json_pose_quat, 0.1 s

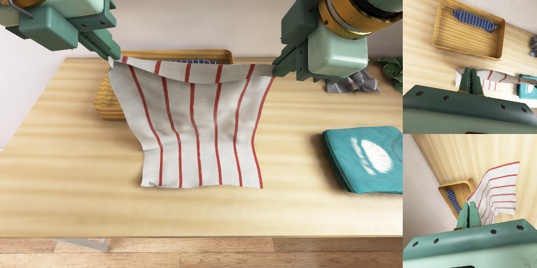R 462 -127 1046, 48 13 -87, -88 6 -47, 2. L 463 135 1074, 48 -13 -87, -2 -99 14, 3. Base. Head 0 54. Camera 195 0 1237, 58 0 -81, 0 -100 0
{"right": {"position": [0.462, -0.127, 1.046], "rotation": [0.223, -0.674, 0.693, -0.124], "gripper": 0.002}, "left": {"position": [0.463, 0.135, 1.074], "rotation": [0.069, 0.967, 0.005, 0.247], "gripper": 0.003}, "base": [0.000, 0.000, 0.000], "head": [0.000, 0.949]}

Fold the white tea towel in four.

{"right": {"position": [0.483, -0.127, 1.025], "rotation": [0.217, -0.675, 0.695, -0.118], "gripper": 0.000}, "left": {"position": [0.485, 0.135, 1.052], "rotation": [0.069, 0.969, 0.006, 0.238], "gripper": 0.006}}
